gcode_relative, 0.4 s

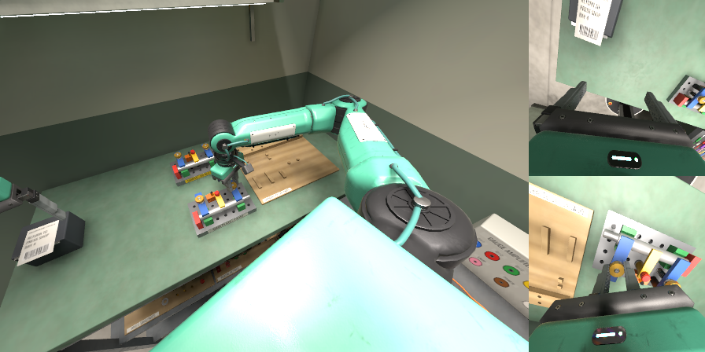R 491 -216 956, -1 0 -100, -34 94 0, 25. L 566 238 1093, 0 0 -100, 0 -100 0, 110. Base. Head -40 48. Camera 116 -50 1451, 51 -43 -75, -64 -77 0

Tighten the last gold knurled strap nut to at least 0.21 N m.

T1 G91 G1 X0.2 Y-0.2 Z-0.4 A0.3 B-0.3 C-47.9 S0.1
